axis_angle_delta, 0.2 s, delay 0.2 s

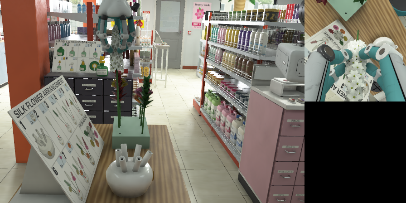R 657 167 382, 0 -8 -100, -30 95 -8, 32, tips 0 -22 147, 23 -8 146, 15 20 147, -15 20 147, -22 -6 146. Base. Camera 279 984 467, 28 -92 -28, -95 -31 4

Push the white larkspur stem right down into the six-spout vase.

position: -3.4 8.9 2.2; rotation: 0.23 0.29 0.93 5.6; gripper: 1.7; thumb: 0.0 1.4 -0.7; index: -1.7 0.6 -0.9; middle: -1.2 -1.7 -1.1; ring: 1.2 -1.5 -1.0; little: 1.7 0.4 -1.0
base: 0.0 0.0 0.0
